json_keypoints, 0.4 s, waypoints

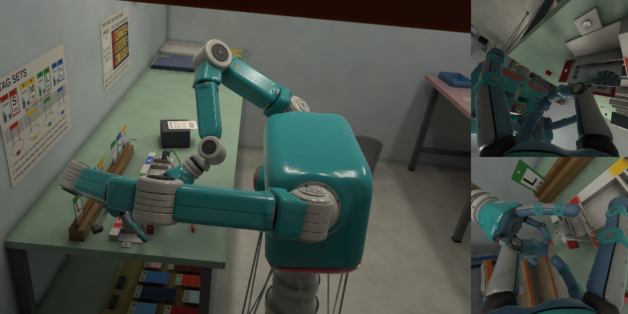R 436 64 113, 68 37 -63, -68 -1 -74, 12, tips 0 -13 111, 96 0 109, 0 13 111, -96 0 108. L 452 88 88, -70 -32 -64, 68 -1 -73, 0, tips 0 6 111, 84 0 117, 0 -6 110, -85 0 117. Base. Camera 224 1045 788, 0 -89 -46, -100 -4 8
{"right": {"points": [354.2, 19.4, 188.8, 446.9, 64.1, 125.1, 425.3, 63.8, 101.5], "thumb": [0.0, -12.7, 111.1], "index": [95.9, 0.0, 108.7], "middle": [0.0, 12.6, 111.4], "ring": [-96.2, 0.0, 108.4]}, "left": {"points": [536.1, 126.0, 165.2, 459.1, 87.6, 80.9, 445.5, 87.9, 95.6], "thumb": [0.0, 5.9, 110.6], "index": [83.9, 0.0, 117.1], "middle": [0.0, -5.9, 110.3], "ring": [-84.7, 0.0, 117.2]}, "base": [0.0, 0.0, 0.000]}

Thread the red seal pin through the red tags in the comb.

{"right": {"points": [363.1, 21.9, 180.5, 455.9, 66.9, 116.9, 433.6, 66.6, 92.8], "thumb": [0.0, -13.3, 111.2], "index": [95.4, 0.0, 109.3], "middle": [0.0, 13.1, 111.4], "ring": [-96.5, 0.0, 108.2]}, "left": {"points": [536.0, 125.1, 165.0, 459.0, 86.9, 80.6, 445.4, 87.2, 95.2], "thumb": [0.0, 4.2, 109.1], "index": [84.5, 0.0, 116.8], "middle": [0.0, -3.7, 108.9], "ring": [-84.6, 0.0, 117.2]}, "base": [0.2, 0.0, 0.000]}
